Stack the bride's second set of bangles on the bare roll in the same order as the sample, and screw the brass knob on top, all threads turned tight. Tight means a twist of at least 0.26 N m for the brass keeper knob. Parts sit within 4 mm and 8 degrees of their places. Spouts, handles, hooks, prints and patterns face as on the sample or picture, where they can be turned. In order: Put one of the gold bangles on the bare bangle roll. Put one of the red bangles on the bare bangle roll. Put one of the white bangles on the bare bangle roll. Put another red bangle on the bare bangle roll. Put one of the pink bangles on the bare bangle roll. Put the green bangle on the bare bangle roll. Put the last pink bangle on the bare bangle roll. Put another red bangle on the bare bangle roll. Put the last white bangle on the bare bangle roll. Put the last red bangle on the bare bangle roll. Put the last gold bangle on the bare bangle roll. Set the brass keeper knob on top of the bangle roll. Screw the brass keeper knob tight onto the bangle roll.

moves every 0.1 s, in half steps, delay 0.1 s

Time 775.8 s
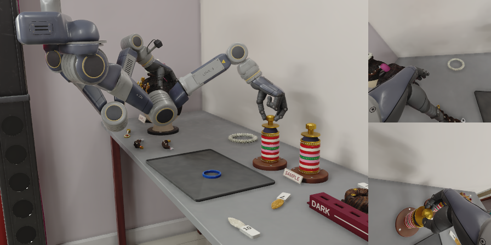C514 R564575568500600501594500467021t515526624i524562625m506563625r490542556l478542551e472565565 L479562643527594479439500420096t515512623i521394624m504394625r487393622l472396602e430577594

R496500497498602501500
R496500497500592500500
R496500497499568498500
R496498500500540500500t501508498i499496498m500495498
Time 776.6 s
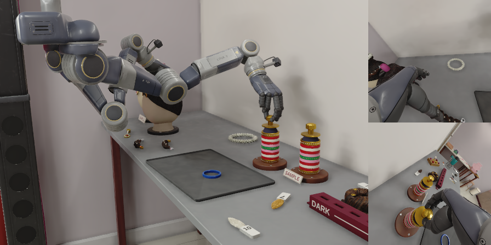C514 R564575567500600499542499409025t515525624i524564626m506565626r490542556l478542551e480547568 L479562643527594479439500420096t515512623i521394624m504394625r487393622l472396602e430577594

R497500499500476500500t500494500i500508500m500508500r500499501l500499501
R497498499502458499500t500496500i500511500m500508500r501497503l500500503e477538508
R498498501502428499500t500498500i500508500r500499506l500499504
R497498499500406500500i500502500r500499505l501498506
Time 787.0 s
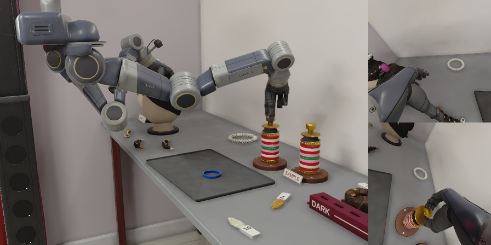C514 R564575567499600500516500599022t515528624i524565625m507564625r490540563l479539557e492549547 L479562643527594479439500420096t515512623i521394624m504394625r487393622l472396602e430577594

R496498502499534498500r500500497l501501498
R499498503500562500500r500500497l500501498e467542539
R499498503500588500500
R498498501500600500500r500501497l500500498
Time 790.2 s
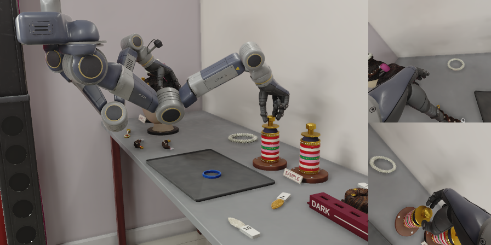C514 R563576567500600499572500570038t515520624i524573625m507574625r490540566l479539559e479562559 L479562643527594479439500420096t515512623i521394624m504394625r487393622l472396602e430577594

R497498499501402502500m500495500
R496496502502424499500t500504500i500496500m500495500
R496496502502452499500t500503500m500495500
R496498502500482500500t500504500i500497500m500495500
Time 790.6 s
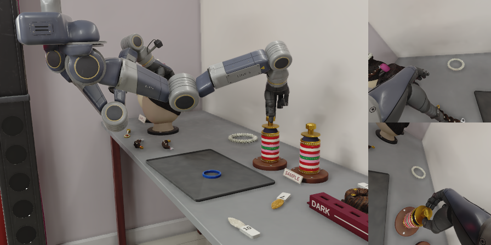C514 R564576568500600500517500599027t515525624i523568625m507567625r490540566l479539559e491550548 L479562643527594479439500420096t515512623i521394624m504394625r487393622l472396602e430577594

R496498502500506500500t500499500i500497500m500495500
R496500502500524500500t500498500i500496501m500499500
R496500502500538500500
R497500499500564500500t500502500i500501500m500499500e464544542
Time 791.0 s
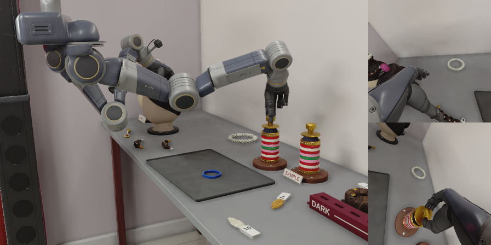C514 R564576568500600500524500597025t515524624i524565626m507564626r490540566l479539559e491550548 L479562643527594479439500420096t515512623i521394624m504394625r487393622l472396602e430577594

R499500498500588500500t501508499i500498499m500495499r500500499l500500499
R497498499500600500500t501514497i499495498m499493497r500500497l500500498
R498498501498602501500t502517495i499492497m499491496l501500497
R498498501498602501500t503516496r500500497
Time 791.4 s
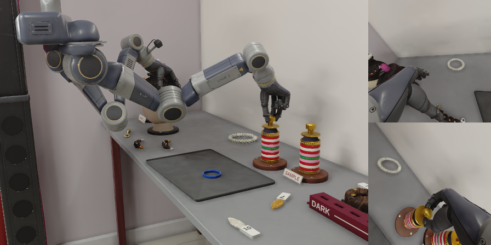C514 R564576567500600501578500562022t513526624i524564625m506563625r490540564l479539558e481560558 L479562643527594479439500420096t515512623i521394624m504394625r487393622l472396602e430577594

R498496501499602498500t504516496i499492498m500491497r500500497l501500497
R498496501499602498500r500500497e468502538
R498496501497602499500r500500497l500500498
R498498501498604501500r500500497l500500498
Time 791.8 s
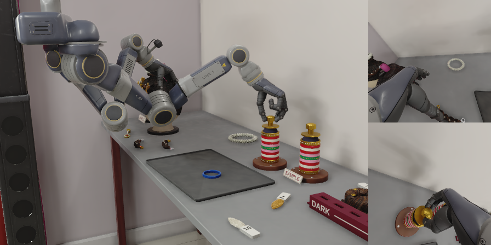C514 R564576567500600501600500491022t514526624i524564625m506562625r490540561l480539555e472565566 L479562643527594479439500420096t515512623i521394624m504394625r487393622l472396602e430577594

R498498501498604501500
R499498503498602501500
R499498503497598499500t504517496r500501498l500501499
R498496501497576499500
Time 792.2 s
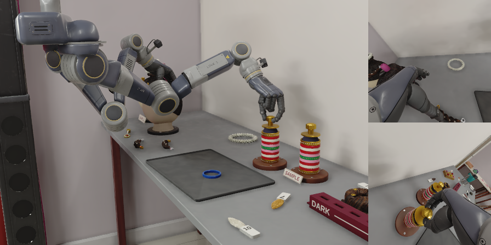C514 R563576567500600501565501424021t513526624i524563625m506562625r490539558l479539553e474557570 L479562643527594479439500420096t515512623i521394624m504394625r487393622l472396602e430577594

R498496501500548500500
R500498500500524500500r499501499l500501499
hold
R500496500
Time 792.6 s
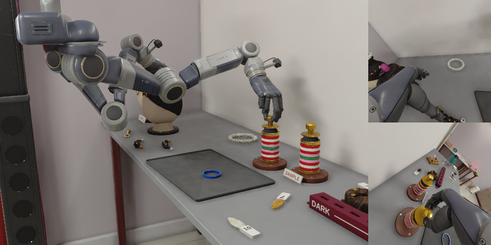C514 R563576567501600500538499408021t513526624i524563625m506562626r490541557l479541552e480547569 L479562643527594479439500420096t515512623i521394624m504394625r487393622l472396602e430577594

Rt506517496r500502499l500501499
R497500499500500500500
hold
hold
R500498500
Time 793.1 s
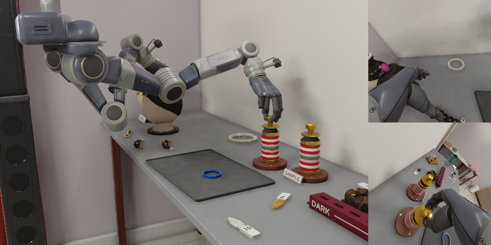C514 R563576567501600500538499408021t514526624i524563625m506562626r490543556l478542551e480547569 L479562643527594479439500420096t515512623i521394624m504394625r487393622l472396602e430577594

Rt504514496i499494498m500493497
R500498500500496500500t502506499i499497499m500497499
R501498502501492502500t500499500i500501500m500501500
R501496502501490502500t500498500i500502500m500502500
R501498502500490500500t500497500i500503500m500503500
